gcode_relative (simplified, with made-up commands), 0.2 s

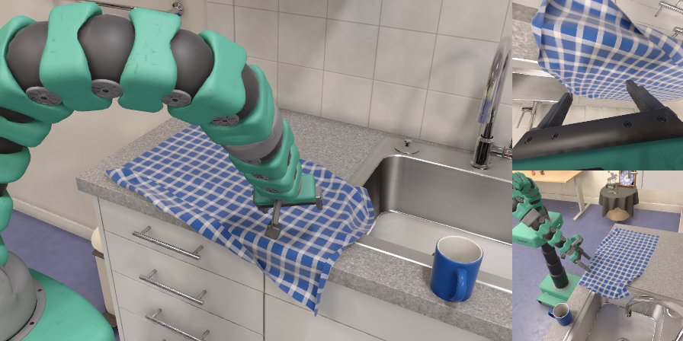R 562 -237 89, 63 15 -76, -40 90 -15, 100. Camera -257 -625 713, 74 43 -51, 49 -87 -1

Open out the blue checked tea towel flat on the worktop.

G91 G1 X35.9 Y30.0 Z0.4 A1.0 B1.7 C-1.2 S99.6
